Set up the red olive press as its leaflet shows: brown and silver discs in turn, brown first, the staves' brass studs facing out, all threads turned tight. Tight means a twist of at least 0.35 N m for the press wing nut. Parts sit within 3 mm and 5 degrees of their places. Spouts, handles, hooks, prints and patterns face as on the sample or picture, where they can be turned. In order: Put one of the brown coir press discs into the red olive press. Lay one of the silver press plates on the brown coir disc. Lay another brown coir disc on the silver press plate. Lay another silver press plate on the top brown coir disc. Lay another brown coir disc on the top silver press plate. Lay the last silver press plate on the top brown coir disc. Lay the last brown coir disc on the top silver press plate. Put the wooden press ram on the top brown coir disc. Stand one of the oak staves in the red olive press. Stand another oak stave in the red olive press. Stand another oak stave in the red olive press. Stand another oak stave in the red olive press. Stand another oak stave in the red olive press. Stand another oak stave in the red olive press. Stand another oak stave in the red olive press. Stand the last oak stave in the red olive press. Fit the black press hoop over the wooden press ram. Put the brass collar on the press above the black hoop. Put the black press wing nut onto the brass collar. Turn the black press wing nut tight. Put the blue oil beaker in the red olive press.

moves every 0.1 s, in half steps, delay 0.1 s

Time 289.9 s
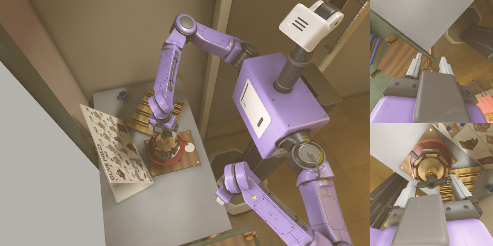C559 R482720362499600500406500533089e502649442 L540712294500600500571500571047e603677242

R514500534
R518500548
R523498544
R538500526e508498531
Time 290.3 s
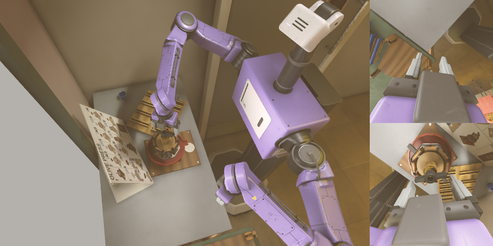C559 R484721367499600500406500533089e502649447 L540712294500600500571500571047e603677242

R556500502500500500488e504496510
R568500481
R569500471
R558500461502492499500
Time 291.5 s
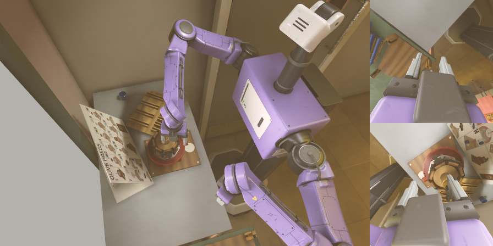C559 R492721353500600500400500508077e501650435 L540712293500600500571500571047e603677242

R466502585500472500500e503520583
R495502593500472500500e508520592
R524500587500472500500
R548500562501472502500
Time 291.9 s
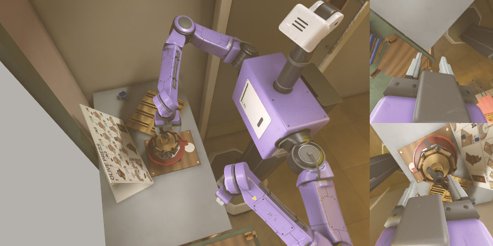C559 R487721367500600499400500491077e501653447 L540712294500600500571500571047e604677242

R564500530501474502500
R565500490502474499500
R555500460502474499500e491498463
R533502436502472499500
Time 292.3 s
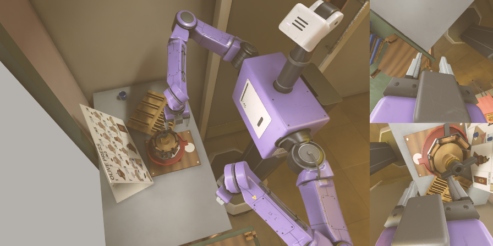C559 R496721371499600499403499475077e503653455 L540712294500600500571500571047e603677242

R507502429502472499500
R476502440500472500500
R450500458499472498500
R432502493498472501500e491528496
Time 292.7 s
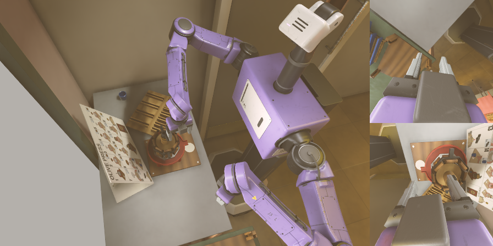C559 R497721361500600501408500460077e500654444 L540712294500600500571500571047e603677242

R424500526498472501500e494530525
R433502559498472501500e501530554
R449502580500472500500e508526573
R479502587500472500500
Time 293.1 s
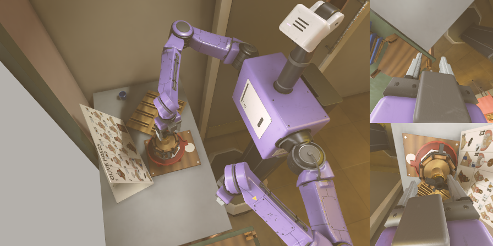C559 R486722365500600500416500445077e499658446 L540712294500600500571500571047e603677242

R510500579500472500500
R541500554500474500500
R560500528501474502500
R567502491503474501500
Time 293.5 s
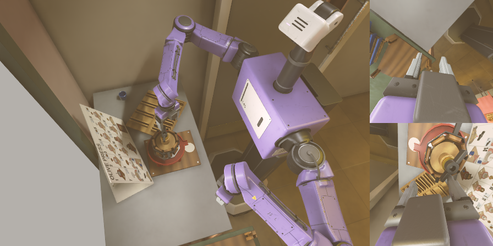C559 R487722377500600499426499433077e502661459 L540712294500600500571500571047e603677242

R562502463502472499500e490496469
R538502440502472499500e480504446
R511500431500472500500
R474500441500472500500
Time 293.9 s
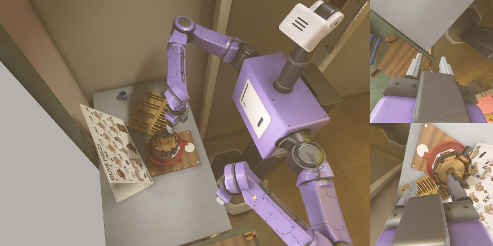C559 R496722371500600500438500422077e501660456 L540712294500600500571500571047e603677242

R444500460500472500500
R421502488499472498500
R411502516498472501500e498526511
R420502546498472501500e504526536
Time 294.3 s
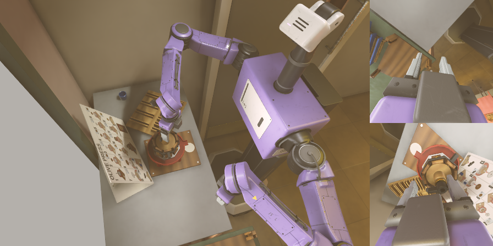C559 R487722365500600500452501412077e499662448 L540712294500600500571500571047e603677242

R440502566498474501500e509526551
R473500574500474500500e515516561
R508500568500474500500e519514564
R541500550501472502500
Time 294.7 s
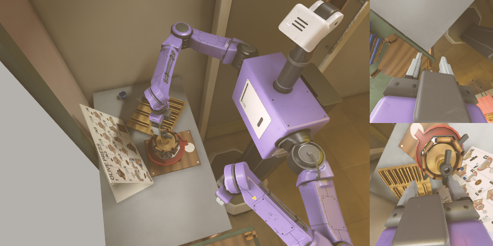C559 R478722375500600500466500406077e500666455 L540712294500600500571500571047e603677242

R564502526501472502500
R570502494500472500500
R563500469500472500500
R537500446500472500500e483502454
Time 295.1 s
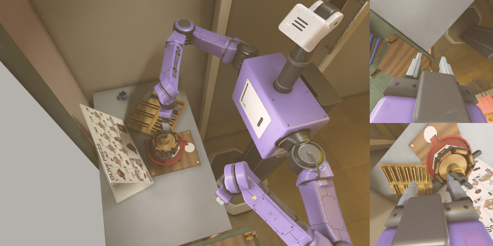C559 R488723379500600500482500402077e502667462 L540712294500600500571500571047e603677242

R508500434500472500500e479504440
R469502437502472499500e478512436
R439502449499472498500e483516442
R416502472500472500500e488524463
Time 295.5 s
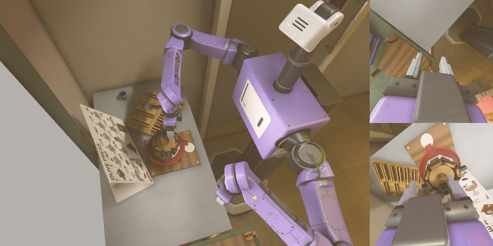C559 R488723369500600500499500400077e499667453 L540712294500600500571500571047e603677242

R407500499498474501500
R419502530498474501500
R438502548498474501500
R463500542
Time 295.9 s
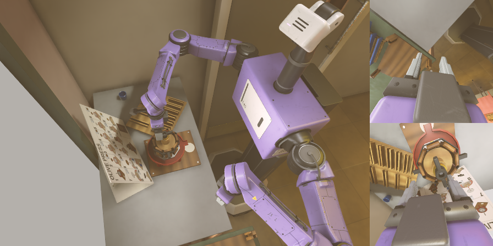C559 R474723369500600500515500401077e498671449 L540712294500600500571500571047e603677242

R483500525501490502500
hold
hold
R500500500
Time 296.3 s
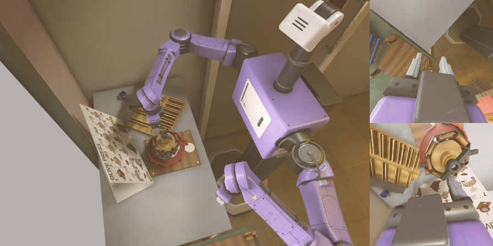C559 R471723373500600500521500402077e498672452 L540712294500600500571500571047e603677242

hold
R507500512500496500500
R519500533500488500500
R535500544500478500500
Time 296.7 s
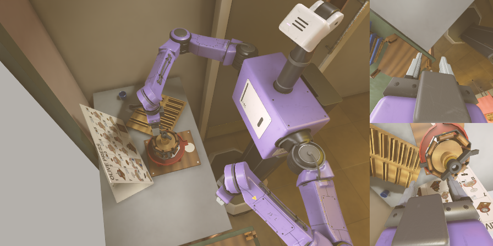C559 R471723374500600500522500402077e498672453 L540712294500600500571500571047e603677242

R550500542500474500500e516512547
R552500526500472500500e512510535
R542500511500472500500e506510517
R532500501501474497500
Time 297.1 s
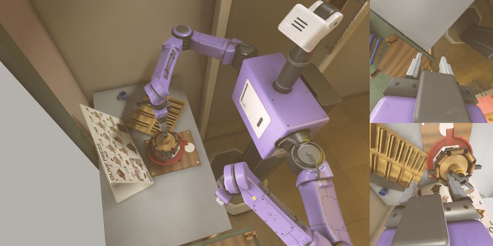C559 R477723380499600500535500406077e501673460 L539712294500600500571500571047e603677242

R524500497501482497500
hold
hold
hold
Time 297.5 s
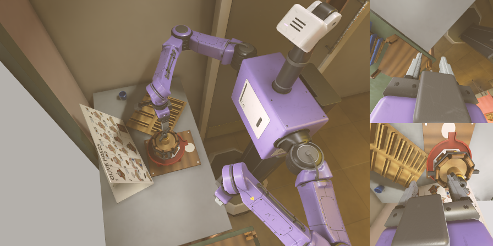C559 R478723380498600500541500409077e501673461 L539713294500600500571500571047e603676242

hold
R510496501
R500492500
R499478498501490497500
R504466488501490497471
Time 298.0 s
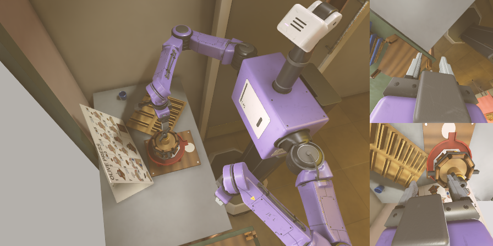C559 R478723380499600500541500409077e501673461 L539713294500600500571500571047e603677242

R511466458499480498500
R518480427499470498500e479496433
R520498409500464500500e476504418
R520510409500464500500e480512420
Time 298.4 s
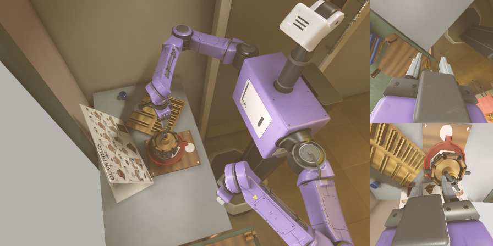C559 R479718375500600500550500413048e500671456 L540712294500600500571500571047e603677242

R514524437500474500500e487518442
R509532466e493524471
R502528492
hold
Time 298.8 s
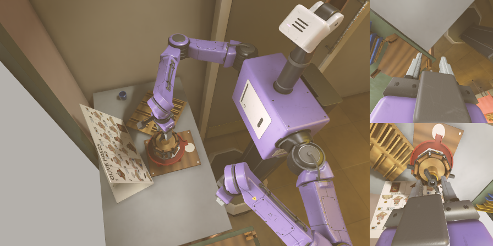C559 R482721362500600500564500423048e497674445 L540712293500600500571500571047e603677242

hold
R500500500500500500460
R502500499500500500460
R502500499500500500470
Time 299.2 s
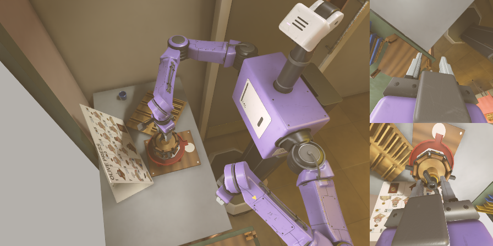C559 R482724362500600500564500423030e497675445 L540712294500600500571500571047e603676242

hold
R500500500500502500500
R498500501500514500500
R498500501500526500500
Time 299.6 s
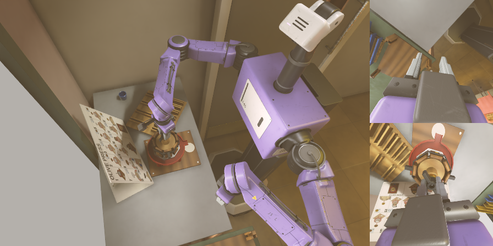C559 R482724362500600500564500423024e497675445 L540712294500600500571500571047e603676242

R499500503500536500500
R501500502500538500500
R501500502500532500500
hold
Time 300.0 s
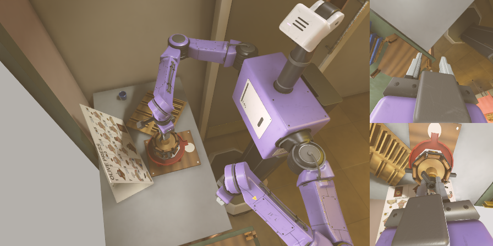C559 R482724362500600500551500414023e497673445 L540712294500600500571500571047e603676242

hold
hold
R498498501500504500520
hold
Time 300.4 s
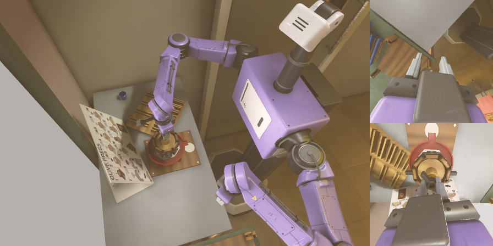C559 R482724362500600500545500411023e497672445 L540712294500600500571500571047e603676242

R498500501500504500500
R500500500
hold
hold
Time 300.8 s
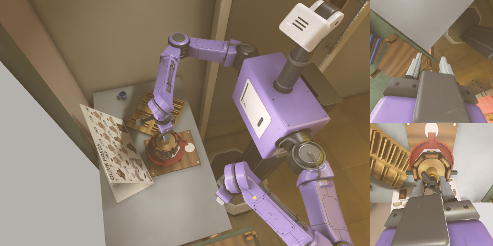C559 R482724362500600500544500410043e497672445 L540712294500600500571500571047e603676242

hold
R501480502e500498500
R501456502
R501418502
R500386500
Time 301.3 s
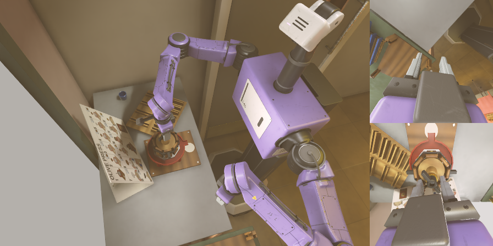C559 R482721362500600500543500410043e497671445 L540712294500600500571500571047e603676242

R502364499e511422488
R502356499e515420483
R503356501e520420483
R500360500e524418482
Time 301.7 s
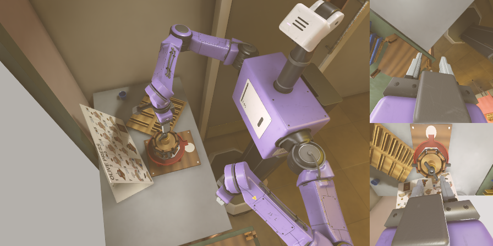C559 R482700362500600500543500410043e498659444 L540712294500600500571500571047e603677242

R500384500e523430483
R500414500e519448485
R501452502
hold
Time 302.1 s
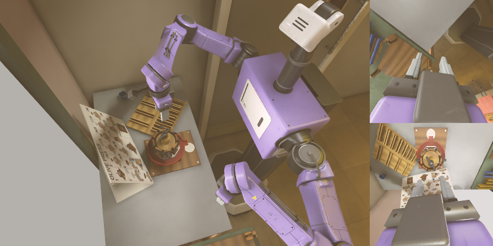C559 R482680362500600500544500410043e502647441 L540712294500600500571500571047e603677242

hold
R500500500
hold
hold
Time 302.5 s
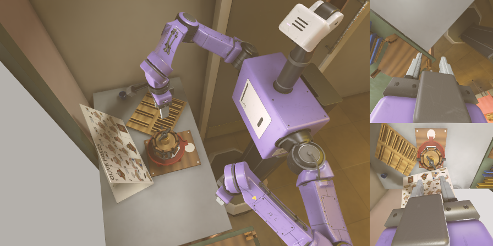C559 R482677363500600500543500410043e503646440 L540712294500600500571500571047e603677242

hold
R500504500500506500500
R501514502502518499500
R504526502503534498500
R505538504505550497500
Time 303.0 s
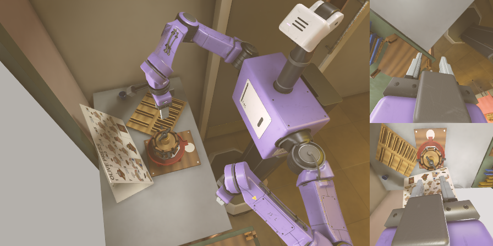C559 R482678362500600500538500408043e503645440 L540712294500600500571500571047e603677242

R506548506508566497500
R505560511508582497500
R503572517511598498500
R502582525511610498500e514476515
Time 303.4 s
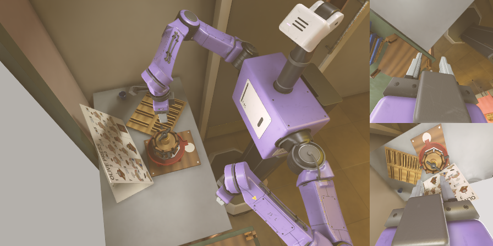C559 R483688364503600505492505400043e504643442 L540712294500600500571500571047e603677242

R497590533512622500500e517472515
R493594542511634502500e520470516
R488600552512644504500e519474519
R486600563513650506500e520474520
